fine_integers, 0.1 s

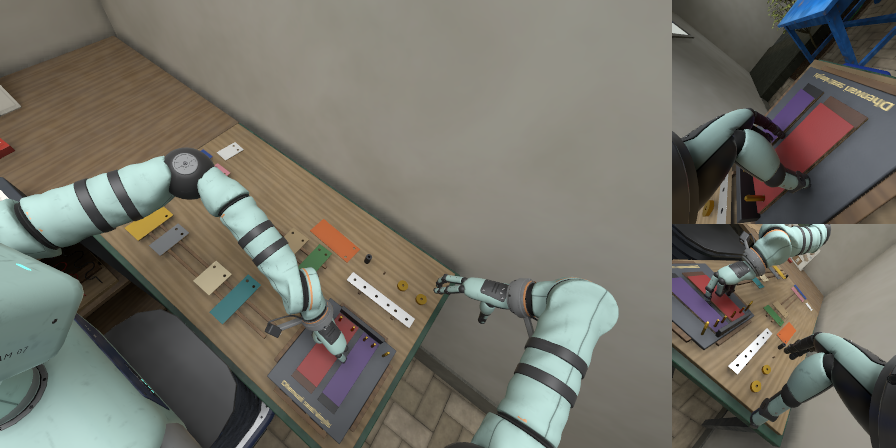R 554 -383 1025, 0 0 -100, 0 100 0, 81, tips 13 -10 103, 18 89 104, 3 90 105. L 348 -226 886, 0 -1 -100, 0 100 -1, 40, tips 12 -3 105, 12 -74 105, 5 -38 52. Base. Camera 220 -240 1599, 47 24 -85, 61 -79 11
55400,-38327,102517,17,31387,9,8060,1272,-1047,10326,1776,8907,10424,342,8967,10526,34760,-22599,88559,-22,-31404,122,4040,1210,-310,10453,1206,-7421,10523,545,-3799,5238,0,0,0

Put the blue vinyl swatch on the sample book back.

55411,-38303,102521,17,31386,-9,8060,1258,-1031,10331,1785,8896,10429,337,8961,10529,34754,-22573,88630,-21,-31404,119,4118,1221,-199,10451,1209,-7559,10521,545,-3640,5905,-5,-3,1
